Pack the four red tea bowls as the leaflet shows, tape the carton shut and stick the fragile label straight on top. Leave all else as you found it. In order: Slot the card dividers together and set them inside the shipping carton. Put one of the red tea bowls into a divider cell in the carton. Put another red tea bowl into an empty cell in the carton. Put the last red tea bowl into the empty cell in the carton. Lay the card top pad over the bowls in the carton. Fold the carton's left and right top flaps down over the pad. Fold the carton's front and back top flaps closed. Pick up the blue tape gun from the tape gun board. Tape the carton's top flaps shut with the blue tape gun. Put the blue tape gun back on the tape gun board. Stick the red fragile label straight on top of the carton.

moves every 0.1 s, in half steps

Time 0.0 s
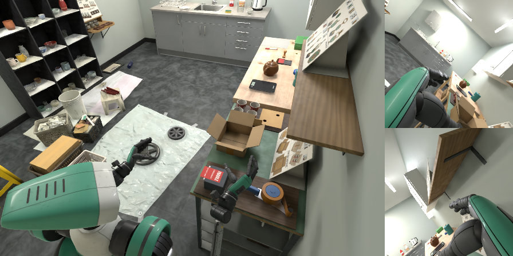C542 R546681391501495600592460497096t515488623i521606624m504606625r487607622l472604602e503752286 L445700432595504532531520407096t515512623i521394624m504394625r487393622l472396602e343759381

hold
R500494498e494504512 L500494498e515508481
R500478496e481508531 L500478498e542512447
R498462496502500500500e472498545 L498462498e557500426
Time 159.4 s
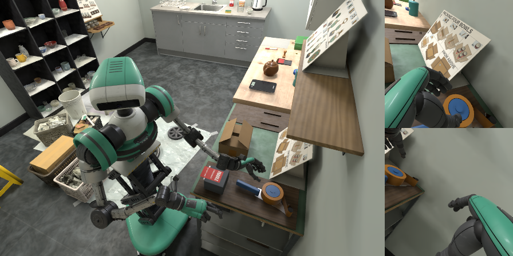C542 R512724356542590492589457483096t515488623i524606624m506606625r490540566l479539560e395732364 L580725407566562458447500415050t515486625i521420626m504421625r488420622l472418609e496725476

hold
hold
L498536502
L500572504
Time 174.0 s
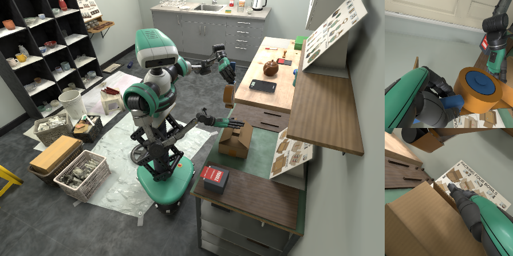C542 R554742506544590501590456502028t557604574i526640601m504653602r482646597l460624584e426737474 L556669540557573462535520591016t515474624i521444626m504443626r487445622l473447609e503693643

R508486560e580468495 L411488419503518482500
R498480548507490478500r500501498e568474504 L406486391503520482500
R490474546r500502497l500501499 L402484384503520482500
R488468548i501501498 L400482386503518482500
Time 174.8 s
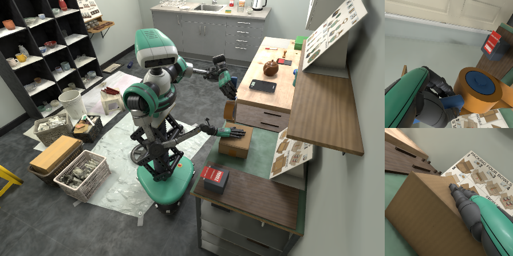C542 R558763508545589501589455502030t555605573i527644596m504654601r483646597l460623586e424738476 L552672500558575468537511592016t515474624i521444626m504443626r487444622l473446609e520689607

Ri501499499m500499502r499501498l500500499 L394472390496520488500
Rt501499502i500497501m500498502r499499501 L390470390496520488500
Ri501499498m500498503 L386468390496520488500
Ri501499498m500498502r500499502 L382470396494522488500
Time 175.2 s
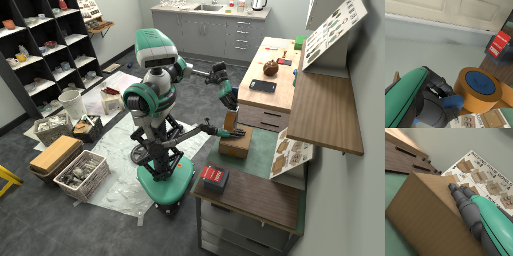C542 R558763508545589501589455502030t556604573i527644595m504655600r482646596l460622586e424738477 L551674478559576472537505593016t515474624i521444626m504443626r487444622l473446609e520683587

Rt502498502i500498499r501499502l500501498 L379474404492522490500
Rt501498502i500499501m500499501r501498502 L379488420492522492500
Ri500501501m500497503r501500500l500501498 L378506440492522492500
Rt500498503i499501503m499497504l500501497 L377522460490522492500
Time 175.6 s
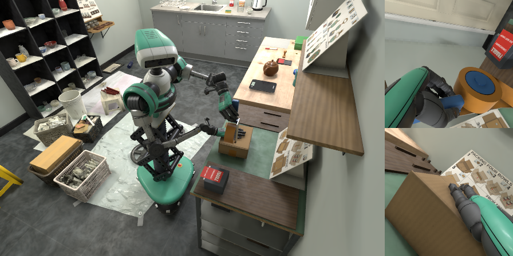C542 R558763508545589501589455502030t555604573i528644594m505655600r483646596l461623586e425738476 L550683462560576476538500593016t515474624i521444626m504443626r487445622l473446609e517682575

Rm499496504r500498502l499501497 L377534472490524492500
Rt500499503i499498503r499499501l499501496 L377530480490524494500
Rm498496504r499498502l498502496 L377518482488524494500
Rt500498503i500498502m499496505r500497503 L377502484486524495500
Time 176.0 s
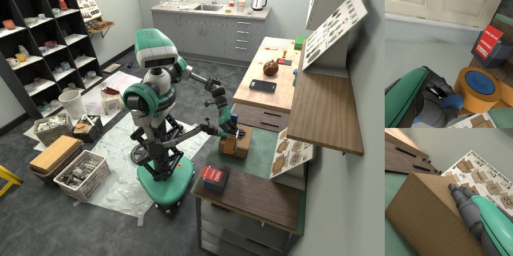C542 R558763508545589501589455502030t555604574i526645595m504654600r482646596l460624583e424738476 L550702460561576479538495592016t515474624i521444626m504443626r487445622l473446609e515691575

Rt501498503l500500501 L377492482
Rt501498503l501498503 L377472482
Ri501498502m499495505l501498503
R490420548r500497503 L375428481
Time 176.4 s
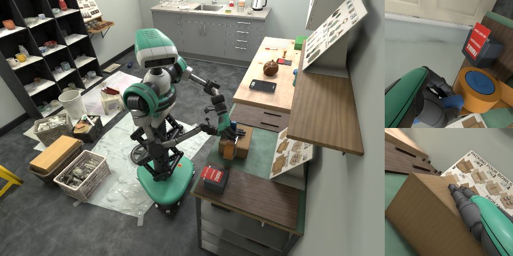C542 R558763508545589501589455502030t556604574i526644596m504654601r482645597l460623585e424738477 L550712461561576480538494592016t515474624i521444626m504443626r487445622l473446609e514696577

Rt502498503i501498502
Rr501497504
Rt502497503m500495505r501497504 Ll500501500
Ri501498503m500495506
